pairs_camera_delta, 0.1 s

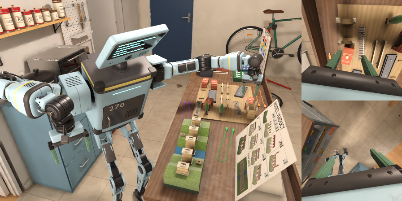R -298 205 846, 5 87 48, -84 30 -45, 110. L 620 -51 1384, 4 87 48, -87 -21 44, 61. Base. Camera 788, -5 -88 -48

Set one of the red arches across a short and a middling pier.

R: position x=+0 y=+0 z=+0 | L: position x=+27 y=+9 z=+39 rotation rx=+0.2 ry=+0.3 rz=-0.3 | base forward=+0 left=+0 turn_left=+0.0
